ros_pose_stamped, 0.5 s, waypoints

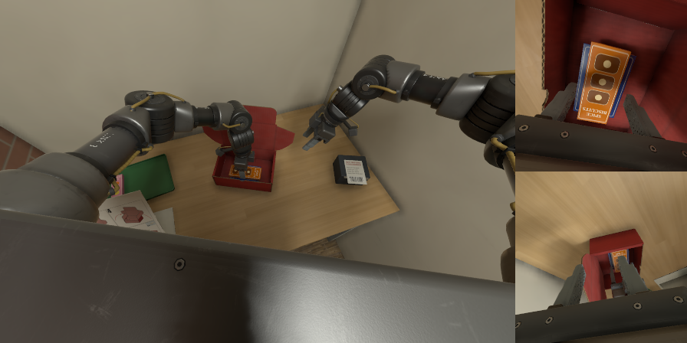R 581 -107 1009, 0 38 -93, -100 0 0, 50. L 532 123 846, 1 0 -100, 100 0 1, 72. Base. Head 8 60. Camera 116 8 1564, 49 7 -87, 14 -99 0
right_pose: {position: {x: 0.5814, y: -0.1075, z: 1.0090}, orientation: {x: -0.693, y: 0.695, z: 0.135, w: 0.136}}
right_gripper: {position: 0.0503}
left_pose: {position: {x: 0.5316, y: 0.1230, z: 0.8460}, orientation: {x: 0.708, y: 0.706, z: 0.003, w: 0.002}}
left_gripper: {position: 0.0722}
base: {forward: 0.0000, left: 0.0000, turn_left: 0.000}
head: {pan: 0.136, tilt: 1.053}

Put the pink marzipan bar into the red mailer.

right_pose: {position: {x: 0.5817, y: -0.1078, z: 1.0085}, orientation: {x: -0.691, y: 0.697, z: 0.134, w: 0.136}}
left_pose: {position: {x: 0.5266, y: 0.2334, z: 0.9160}, orientation: {x: 0.742, y: 0.671, z: 0.002, w: 0.001}}
left_gripper: {position: 0.0662}
